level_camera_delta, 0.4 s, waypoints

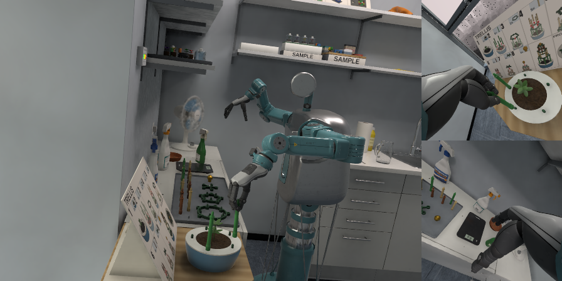R 180 260 1995, 0 100 0, -100 0 9, 96, tips 15 -12 123, 21 106 124, 4 106 125. L 132 397 998, -2 100 1, 77 0 64, 3, tips 15 -38 125, 22 -57 126, 4 -54 124. Base. Camera 607, 2 20 98, 99 -12 0

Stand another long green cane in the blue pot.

R500500500 L500516499500500500497t499491497i499503499m500505498 B500500500
